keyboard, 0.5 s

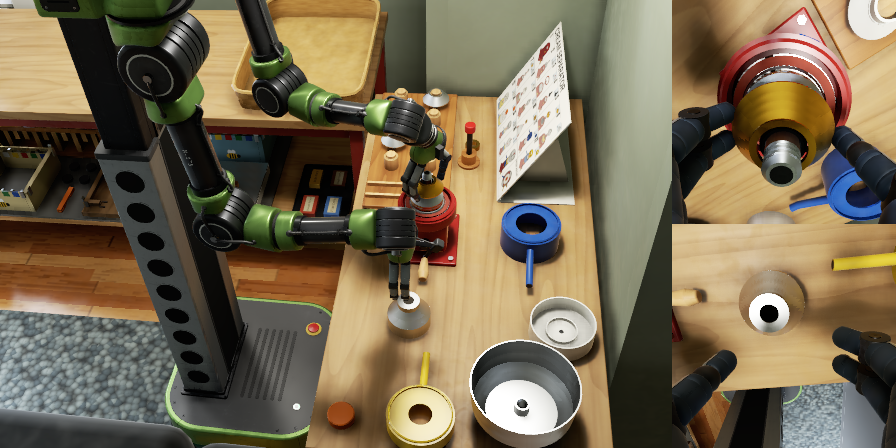R 30 1277 1073, 0 100 0, -16 0 -99, 71, tips 0 -45 145, 12 44 146, -12 44 146. L 102 1262 1335, -2 100 -1, 75 2 66, 70, tips 0 44 146, 12 -43 147, -12 -43 147. Base. Camera 2190, -6 72 70, 100 9 0

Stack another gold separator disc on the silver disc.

L> f17 x15
